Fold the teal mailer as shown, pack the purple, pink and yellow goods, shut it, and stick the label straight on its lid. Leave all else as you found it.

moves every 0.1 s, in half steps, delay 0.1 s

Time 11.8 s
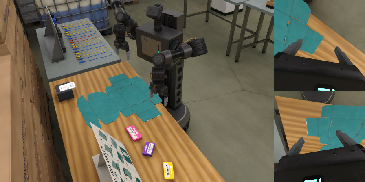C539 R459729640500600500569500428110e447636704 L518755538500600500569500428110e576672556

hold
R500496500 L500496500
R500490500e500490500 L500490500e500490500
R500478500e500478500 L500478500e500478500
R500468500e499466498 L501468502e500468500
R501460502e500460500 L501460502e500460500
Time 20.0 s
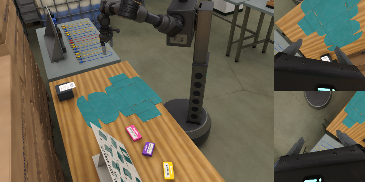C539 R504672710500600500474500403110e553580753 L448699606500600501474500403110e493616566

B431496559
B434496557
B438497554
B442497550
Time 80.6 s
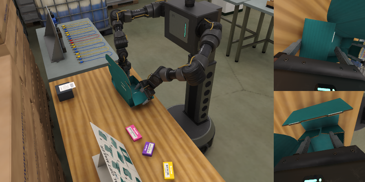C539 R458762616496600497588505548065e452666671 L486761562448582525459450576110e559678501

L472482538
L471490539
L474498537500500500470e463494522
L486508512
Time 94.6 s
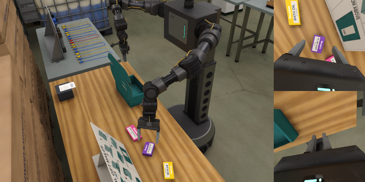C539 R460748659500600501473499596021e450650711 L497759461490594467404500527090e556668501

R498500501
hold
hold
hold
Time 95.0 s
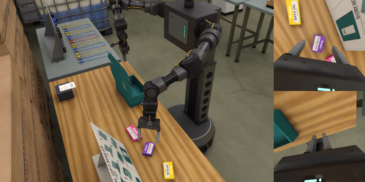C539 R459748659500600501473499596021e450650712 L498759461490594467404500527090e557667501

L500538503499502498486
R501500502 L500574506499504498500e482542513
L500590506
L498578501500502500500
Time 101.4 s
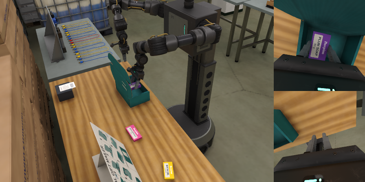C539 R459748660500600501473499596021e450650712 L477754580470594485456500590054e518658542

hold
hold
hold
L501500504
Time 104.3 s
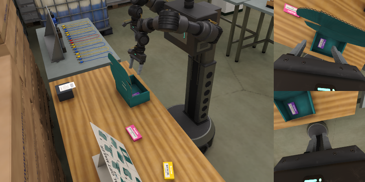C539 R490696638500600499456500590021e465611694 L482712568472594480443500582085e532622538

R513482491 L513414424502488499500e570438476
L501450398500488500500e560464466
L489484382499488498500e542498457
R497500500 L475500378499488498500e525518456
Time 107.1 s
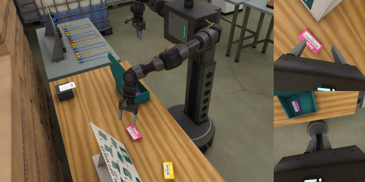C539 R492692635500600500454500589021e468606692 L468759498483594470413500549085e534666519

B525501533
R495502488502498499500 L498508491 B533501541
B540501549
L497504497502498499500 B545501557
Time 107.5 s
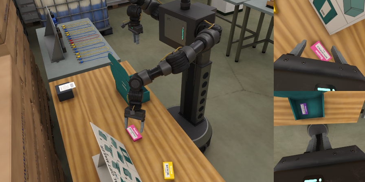C539 R484692613500600500440500580021e451606665 L480759473488594468406500535085e543666504

L503498500 B548502565
R503500500 B549502569
R505500496 B547502567
B545502563
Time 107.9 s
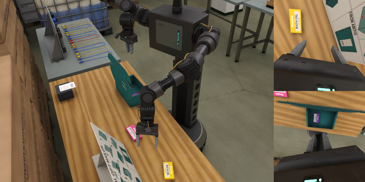C539 R476692584500600500427500568021e437606634 L499758447495594466401501517085e552666490

B539501557
B531501545
B523500535
L500494506 B513500520
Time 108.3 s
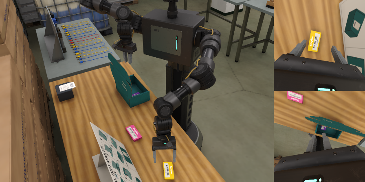C539 R474692557500600500417500555021e427606599 L519759425501594466400501501085e565666477

R501498507 L497496505
hold
hold
hold
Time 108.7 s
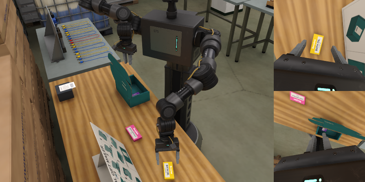C539 R475692556500600500416500554021e426606592 L521758424501594466400501499085e568666475

L500502497500502500500
hold
hold
hold
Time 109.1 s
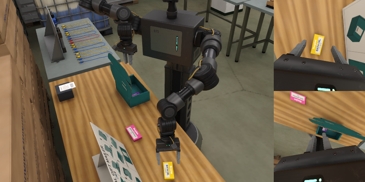C539 R475692555500600500415500553021e426606592 L521759423501594466400501499085e568666475

R529500461494486500540
R557500413490472501540
R557500380489464502540
R538504373487464501540e553508440
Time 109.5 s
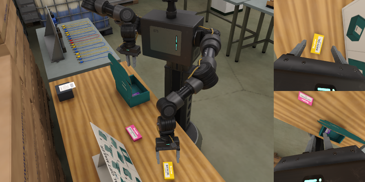C539 R482692544500600495409502542034e431606585 L521758424501594466400501499085e568665475

R509524380486462499540e531522451
R485548396484462500536
R477580416484462500500
R480604435484464500500
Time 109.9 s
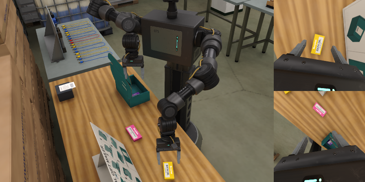C539 R483698520502599487401504516090e439611573 L522758424501594466400501499085e568666475

R486618445484464500500
R489618448486464499500
R489616451486466499500e485584468
R486618454487466501500
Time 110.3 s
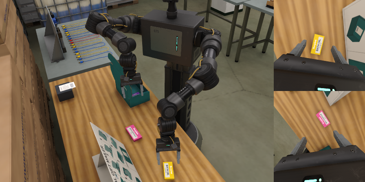C539 R480722509507598479401505490091e435628564 L522759424501594466400501499085e568666475

R486620454486466502500
R487620452484466500500
R488618450486466499500
R489612454487466501500
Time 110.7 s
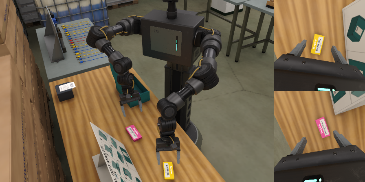C539 R477749497513595472407502463091e433652557 L521759424501594466400501499085e568666475

R492572473490478501500
hold
R497502500
hold
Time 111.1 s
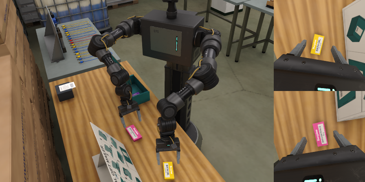C539 R476758494516594469411500454091e434659556 L521758424501594466400501499085e568666475

hold
R499540498500500500486e508524493 L502538509500502500486
R500578497 L505576514
R502592499e510580494 L505592512500502500500
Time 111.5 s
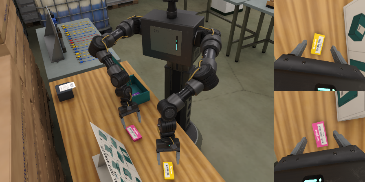C539 R476766493516594469411500454077e435664555 L522766425501594466400501500071e568670475

R500580500e506576500 L501580504
R498558501500500500500e507558499 L498556501
R498536501 L498534501
R501516502 L501516502
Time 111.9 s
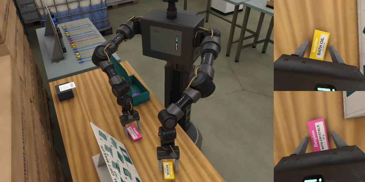C539 R476779493516594470411500454077e436675555 L522778426500594466400501501071e566678476

hold
R500500500
R500500500500500500473 L500500500500500500474
hold
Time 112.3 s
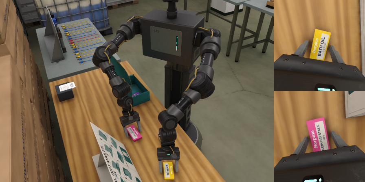C539 R476780493516594470411500454077e436677555 L522780426500594466400501501071e566680477

hold
R500500500
hold
hold
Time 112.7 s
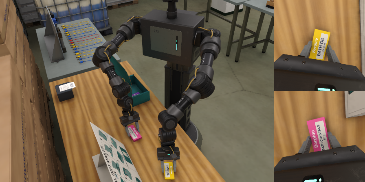C539 R476780493516594470411500454055e436677555 L522780426500594466400501501049e566680477

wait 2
R500498500 L500498500
R500486500 L500484500
R500466500 L500466500
R500432500 L500434500
R500404503 L501406502
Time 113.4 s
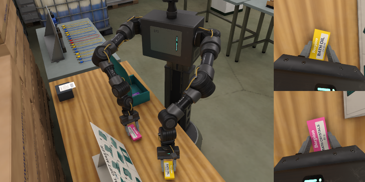C539 R476776493516594470411500454055e435672556 L522775426500594466400501501049e568675475

R501392502 L500390503
R501398502 L500398503
R500434500 L500434500
L502476499500500500500
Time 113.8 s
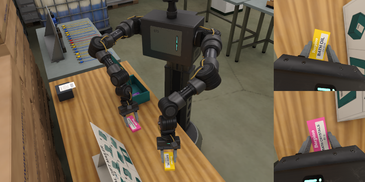C539 R476755493516594469411500454055e432658557 L522754426500594465400500501049e572662474

hold
hold
hold
R499454523
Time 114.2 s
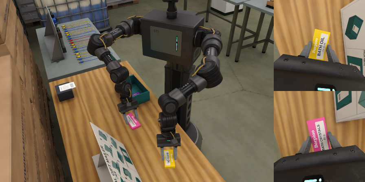C539 R476754493516594470411500454055e432658557 L522753426500594466400500501049e572662473

R496408544e474424531
R494386553
R496388556
R497390554
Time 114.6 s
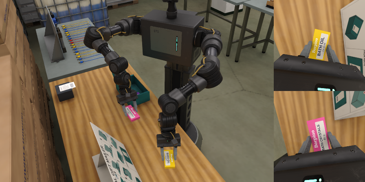C539 R476736501516594469411500454055e426642565 L522753426500594466400500501049e572662474

R495388552
R495388555
R495388555e489416560
R495390555e493418565
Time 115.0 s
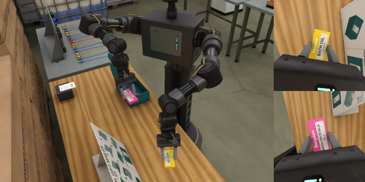C539 R475716511516594469411500454055e423630574 L522754426500594466400500501049e572662474

R493392559
R489410576
R483436592
R469466607
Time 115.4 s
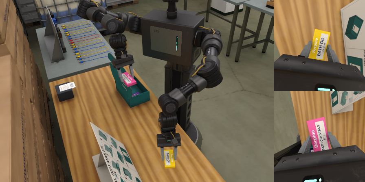C539 R474695523516594469411500454055e420615588 L522753426500594466400500501049e572662474

R455488609
R433498602e446512614
R415500585e447524618
R406500578e451536620
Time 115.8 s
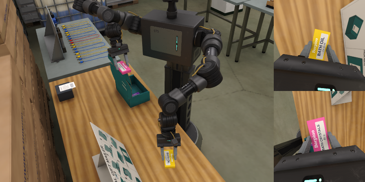C539 R462691547516594469411500454055e408616616 L522753426500594465400500501049e572662473

R403502577e458546622
R400500577e467552623
R409500572e477550611
R442500546
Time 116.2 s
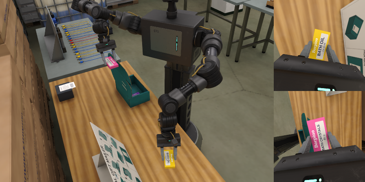C539 R443691563516594469411500454055e401626641 L522753426500594465400500501049e572662473

R476500518
hold
hold
hold
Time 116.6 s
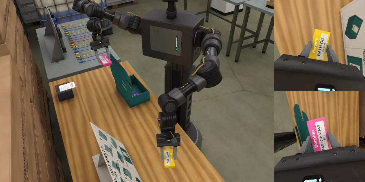C539 R438691567516594470411500454055e400627644 L522753426500594465400500501049e572662474

R500500503
hold
R500500503
R501498502
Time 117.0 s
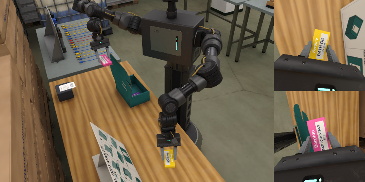C539 R437691567516594470411500454055e400627644 L522753426500594465400500501049e572662474

R501498502
hold
hold
B498500497
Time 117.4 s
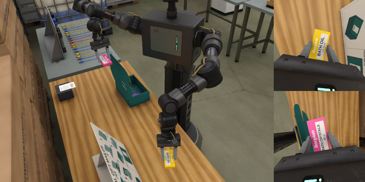C539 R438691567516594470411500454055e400628645 L522753426500594465400500501049e572662474

B491500487
B482500472
R502498509 L500494506 B473501455
R502496514 L498490510 B465502441
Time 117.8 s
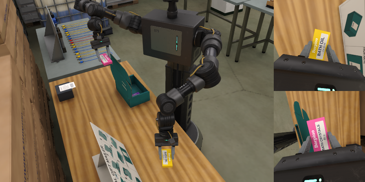C539 R438692573515594470410500457055e403627653 L518754429499594466400500504049e570662476

B459503434
L500496506 B455503430
R503498500 L502500499 B453504426
L503500497 B454504427
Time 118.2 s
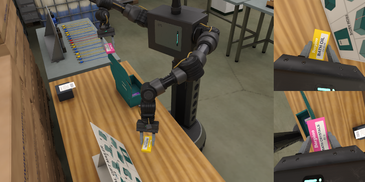C539 R442691611509594467403500475055e424628694 L493753454493594466403501523049e553662489

B456503432
B458503438
B465502447
R500498494 L503502497 B473502459
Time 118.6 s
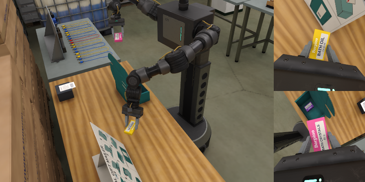C539 R458691653501594465400500498055e462628742 L471753489485594469411500545049e536662511

R498500491 L502504493 B481501473
B491501488
R495502491 L501504492
hold
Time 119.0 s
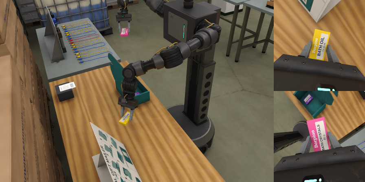C539 R465691665498594465400500505055e472628750 L467753500483594470414500551049e534662516

hold
L500498503
hold
hold
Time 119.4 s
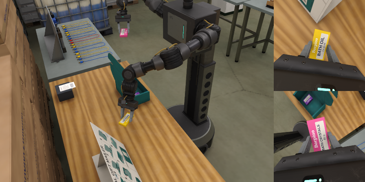C539 R464691663499594466400500504055e471628749 L467754498483594470414500551049e534662515

hold
hold
hold
hold
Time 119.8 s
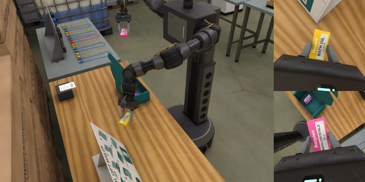C539 R464691663499594466400500504055e471628749 L467753499483594470414500551049e534662515

R497536500505522496500 L501450526500504500500 B500500500
R493572495511546491500 L500402548500508500500
R491592492515556490500 L498376561500512500500
R492590494513556491500e461510441 L499380562502512499500
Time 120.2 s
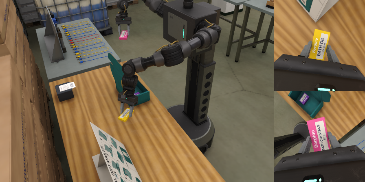C539 R464698663497595469402503520055e468629746 L467744503481594470415500553049e535656515

R492590494513556491500e461512438 L500380561502512499500e504410520
R493588495513556491500 L500378561500510500500e505396533
R493588495513558491500 L500376564500510500500e507388544
R495588494513558491500 L499378565500512500500e510398547
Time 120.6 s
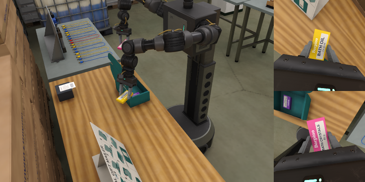C539 R462720661494598483421506561055e457633729 L467716517479594472420500561049e537632520

R493588492512558489500 L498386574502512499500e509402556
R495588494514556488500 L500404585502512499500e505420557
R495590494515556490500 L500438606500512500500e495438561
R495584494513552491500 L501474625500512500500e482456567
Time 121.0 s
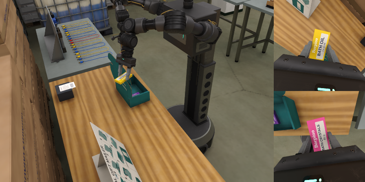C539 R460736660497600493449504586055e452640718 L467697531477594474425500566049e539617529

R497552497507534496500 L502494632500512500500e473470569
R500518500 L500500633502510499500e470482569
L501498635502510499500
L503498636500512500500
